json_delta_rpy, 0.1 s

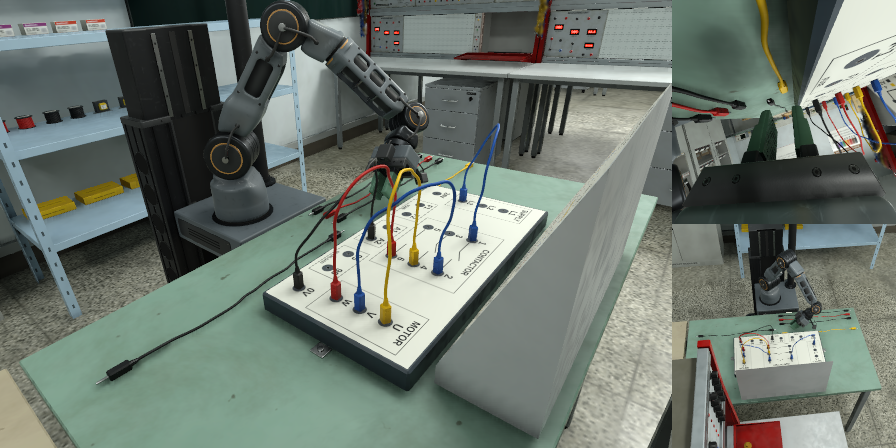R 423 114 65, 14 -76 -63, 98 2 19, 22. Base. Camera 906 -589 431, -59 66 -46, 76 64 -5

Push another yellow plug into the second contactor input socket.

{"arm": {"position": {"x": 0.6, "y": -4.4, "z": -2.9}, "rotation": {"roll": 1.1, "pitch": 0.2, "yaw": 0.0}, "grip": 0.14}}
